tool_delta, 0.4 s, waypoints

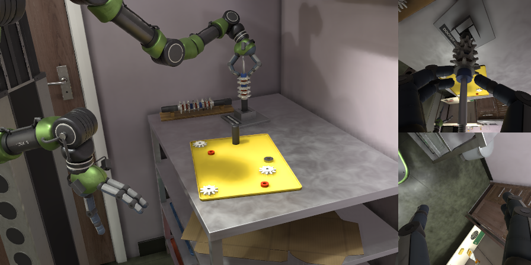R -226 531 772, 54 82 -18, 78 -57 -25, 126, tips 0 -75 146, 12 74 147, -12 74 147. L 152 439 1592, -10 93 -36, 96 0 -28, 31, tips 0 24 130, 12 -25 131, -12 -24 131. Base. Camera 1435, -3 39 92, 100 7 0

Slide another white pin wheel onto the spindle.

R500500500501500499500i500500500m500500500 L516500470500500500519t500510501i500493500m500490501 B500500500
